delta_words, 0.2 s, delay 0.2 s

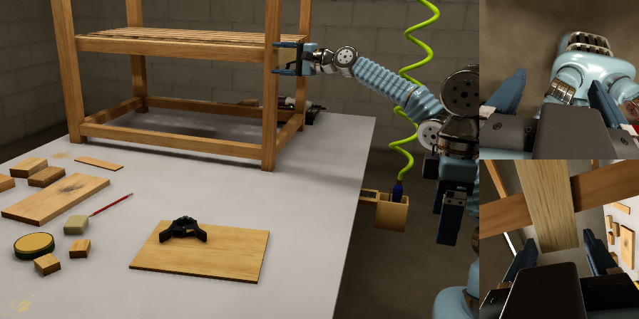R 117 222 1412, -87 4 49, -1 100 -9, 70. L 345 372 664, 0 100 0, 32 0 95, 94. Camera 623, 0 37 93, 100 -1 0

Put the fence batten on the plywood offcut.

R left 2 away 6 cw 4 L right 0 tipaway 0
